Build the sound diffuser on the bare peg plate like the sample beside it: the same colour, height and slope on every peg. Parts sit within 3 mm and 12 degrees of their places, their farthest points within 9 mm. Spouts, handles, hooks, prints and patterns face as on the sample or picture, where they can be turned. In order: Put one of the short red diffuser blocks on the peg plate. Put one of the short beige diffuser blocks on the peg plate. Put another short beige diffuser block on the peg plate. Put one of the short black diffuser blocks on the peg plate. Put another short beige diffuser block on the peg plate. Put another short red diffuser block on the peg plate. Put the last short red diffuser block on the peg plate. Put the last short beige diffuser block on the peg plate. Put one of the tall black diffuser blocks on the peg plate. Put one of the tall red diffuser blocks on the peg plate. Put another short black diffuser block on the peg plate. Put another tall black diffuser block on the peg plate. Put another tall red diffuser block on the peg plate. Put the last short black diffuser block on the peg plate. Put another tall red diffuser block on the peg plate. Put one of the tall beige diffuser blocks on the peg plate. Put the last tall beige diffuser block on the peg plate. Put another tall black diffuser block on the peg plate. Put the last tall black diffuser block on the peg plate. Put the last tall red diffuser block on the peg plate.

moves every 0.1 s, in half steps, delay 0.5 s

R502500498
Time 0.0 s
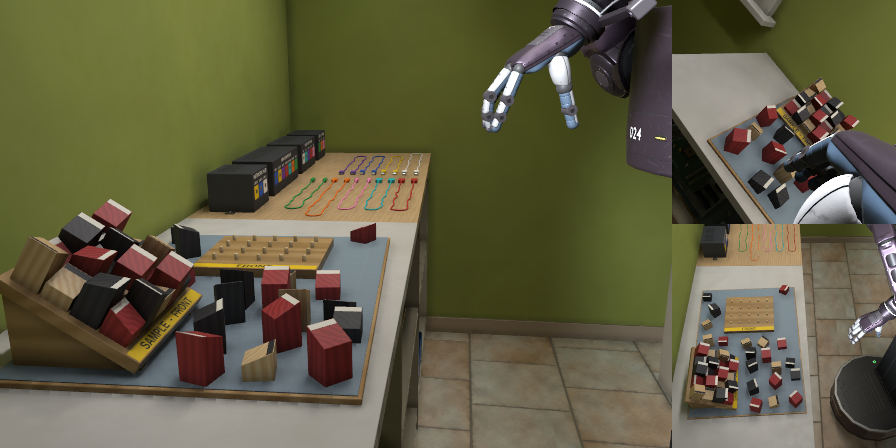C515 R563520447500600500400500491081t513490603i518589604m503590605r489590602l476588586e576441506

hold
Ri501500500r500491501l500498501
R500500500m501500500r500464495l502480506
Ri502500500m502500500r502447473l505455497
Rr502458456l506449473
Rr502481463l503469461
Rl502491469
Rl500500489
Rr500500496l501500496
Rr500501497 B500499502
Rr500500498 B499496508
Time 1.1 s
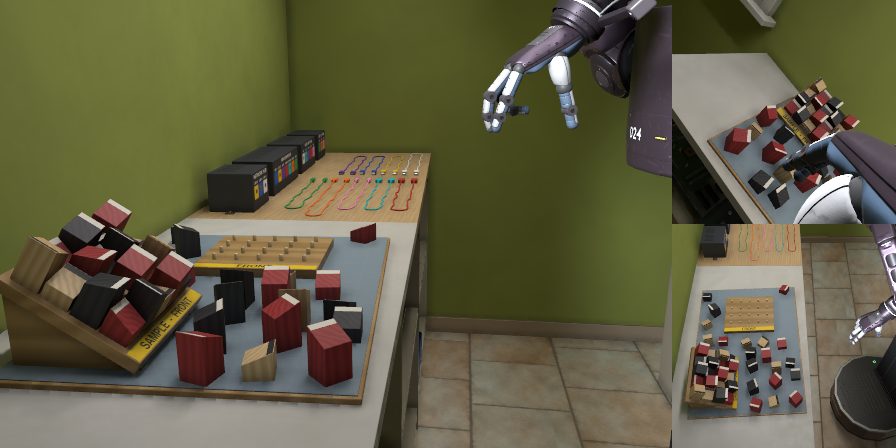C515 R563520447500600500400500491081t513490603i520589604m505590605r491534568l482535573e576441506

Rr500500499l500500499 B497493517
B496489526
B495485534
B495480542
B493477549
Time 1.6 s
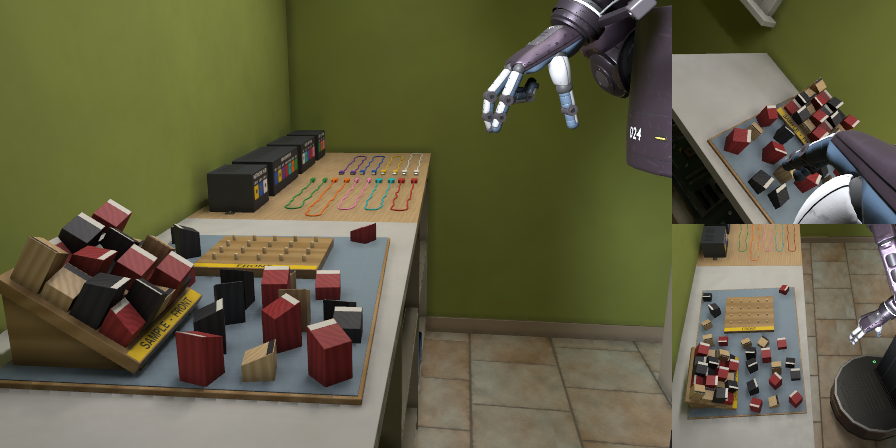C515 R563520447500600500400500491081t513489603i520589604m505590605r491534556l482533551e576441506

B493474556
B492471563
B492469569
B491466575
B490464578
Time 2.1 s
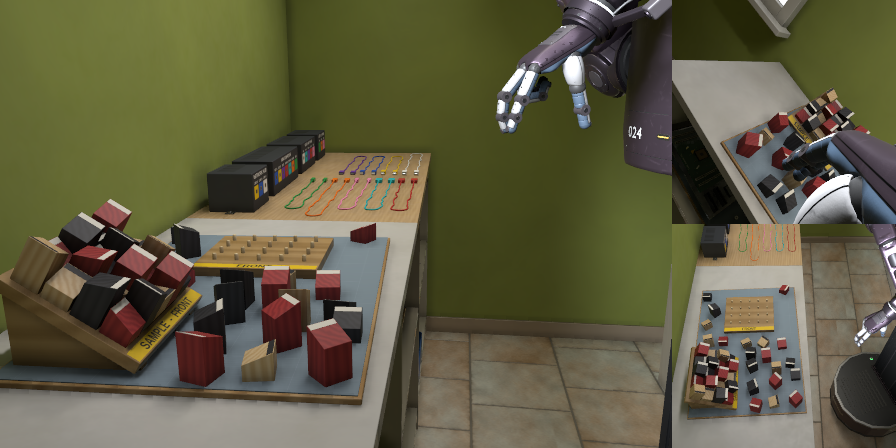C515 R569520445500600500402500480081t513489603i520589604m505590605r492533555l482533550e574441506

B490462582
B490461585
B490460587
R500500498 B490460589
B490459589
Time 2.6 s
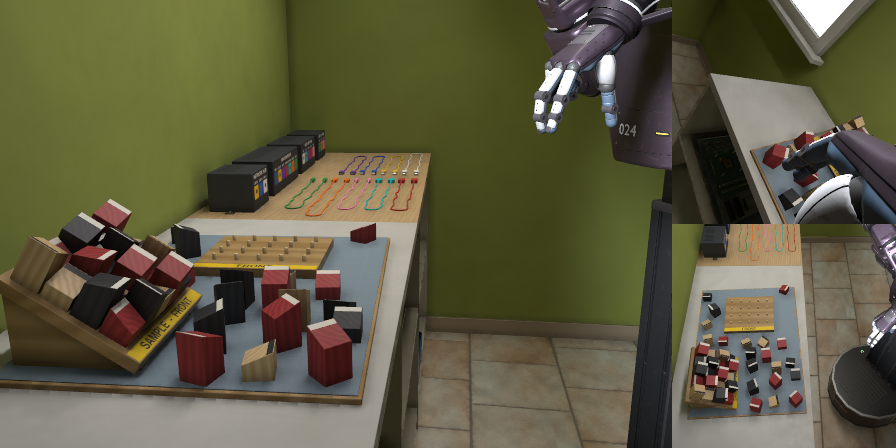C515 R581520445500600500411500454081t513489603i520589604m505590605r492533555l482533550e571441505

B490460588
B489461586
B490462584
B490463580
B491464577
